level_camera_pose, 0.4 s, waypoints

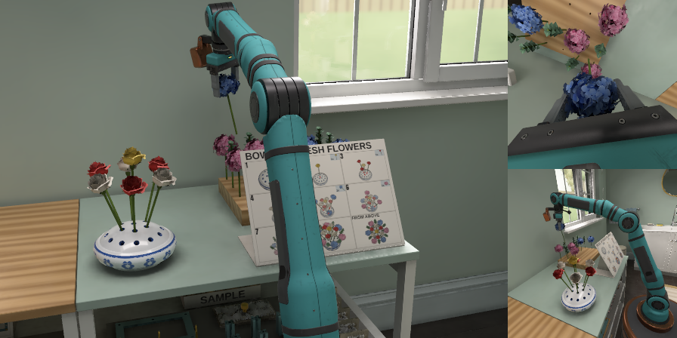R -91 288 1744, 2 98 19, -64 16 -75, 76. Base. Camera 1423, 0 30 95, 100 1 0
R477572686502598519436516425076 B500500500

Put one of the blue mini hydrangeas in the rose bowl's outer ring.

R446574659510597520430522432073
